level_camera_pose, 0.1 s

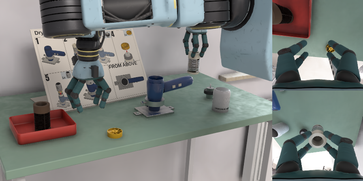R 237 312 1422, 0 100 1, -31 -1 95, 28, tips 19 -22 130, 19 22 130, -19 22 130, -19 -22 130. L -128 381 1007, -1 100 0, 83 1 56, 53, tips 19 35 131, 19 -35 131, -19 -35 131, -19 35 131. Base. Camera 477, 1 32 95, 100 -3 0
R559578606500600501469499595028t500500500i500500500m500500500r500500500 L468595502499600500583501556053t500500500i500500500m500500500r500500500 B500500500

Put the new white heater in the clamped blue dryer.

R550572593500600500468500595014t500509498i500487496m500486496r500513496 L481602501500600500583500556053
